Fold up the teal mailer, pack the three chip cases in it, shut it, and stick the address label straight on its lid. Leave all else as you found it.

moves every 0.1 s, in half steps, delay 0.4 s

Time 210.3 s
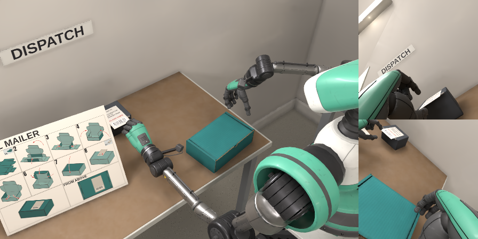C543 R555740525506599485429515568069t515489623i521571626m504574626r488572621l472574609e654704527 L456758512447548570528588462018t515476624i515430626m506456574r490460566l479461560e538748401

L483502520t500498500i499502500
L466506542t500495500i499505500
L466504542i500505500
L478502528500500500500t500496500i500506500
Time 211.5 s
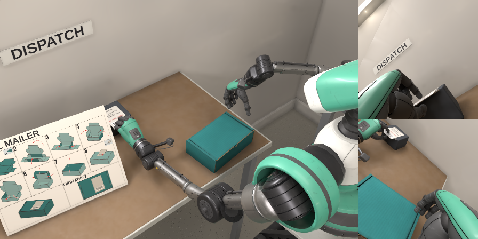C543 R555740525506599485429515568069t515489623i521571626m504574626r488572621l472574609e654704527 L447762522445547569529588463006t515469624i516440626m506456574r490460566l479461560e531738418

Lt500496500
L500502500t500496500
Lt500495500
Lt500498499i501504499
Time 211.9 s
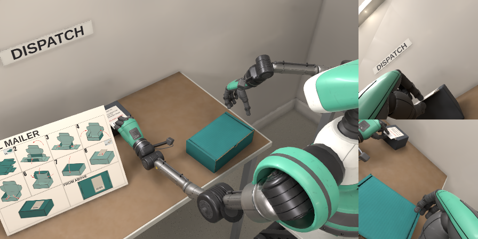C543 R555740525506599485429515568069t515489623i521571626m504574626r488572621l472574609e654704527 L447762522445547569529588464000t515464624i517447626m506456574r490460566l479461560e531738418

L500498500t501493497i502510496m500500498r500499498l500500498
L500490500t501488495i503515494m500500497r500500497l501500497
L500480500i502515494
L500472500m500500497r500500497l501499497
